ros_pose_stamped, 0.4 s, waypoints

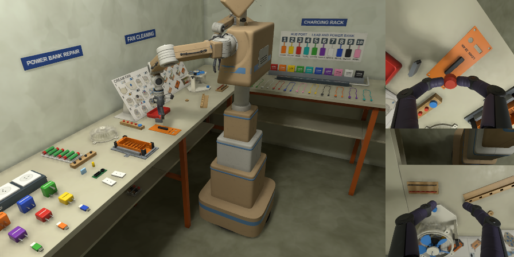R 311 -278 1047, 0 0 -100, 1 100 0, 52, tips 0 -35 146, 0 34 147. L 353 420 923, 0 0 -100, -76 65 -1, 19, tips 0 19 129, 0 -17 130. Base. Camera -555 1573 1587, 46 -76 -46, -87 -50 -4
right_pose: {position: {x: 0.3106, y: -0.2779, z: 1.0475}, orientation: {x: -0.005, y: -1.000, z: 0.002, w: 0.001}}
right_gripper: {position: 0.0522}
right_thumb: {thumb_x: 0.0000, thumb_y: -0.0347, thumb_z: 0.1463}
right_index: {index_x: 0.0000, index_y: 0.0341, index_z: 0.1468}
left_pose: {position: {x: 0.3531, y: 0.4201, z: 0.9233}, orientation: {x: -0.416, y: 0.910, z: -0.003, w: 0.001}}
left_gripper: {position: 0.0193}
left_thumb: {thumb_x: 0.0000, thumb_y: 0.0189, thumb_z: 0.1294}
left_index: {index_x: 0.0000, index_y: -0.0169, index_z: 0.1295}
base: {forward: 0.0000, left: 0.0000, turn_left: 0.000}

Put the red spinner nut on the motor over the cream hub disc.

right_pose: {position: {x: 0.3107, y: -0.2792, z: 1.0471}, orientation: {x: -0.005, y: -1.000, z: 0.002, w: 0.001}}
right_thumb: {thumb_x: 0.0000, thumb_y: -0.0345, thumb_z: 0.1463}
right_index: {index_x: 0.0000, index_y: 0.0343, index_z: 0.1470}
left_pose: {position: {x: 0.3531, y: 0.4192, z: 0.9237}, orientation: {x: -0.416, y: 0.910, z: -0.002, w: 0.001}}
left_gripper: {position: 0.0045}
left_thumb: {thumb_x: 0.0000, thumb_y: 0.0070, thumb_z: 0.1226}
left_index: {index_x: 0.0000, index_y: 0.0002, index_z: 0.1207}
base: {forward: 0.0038, left: -0.0570, turn_left: -0.222}
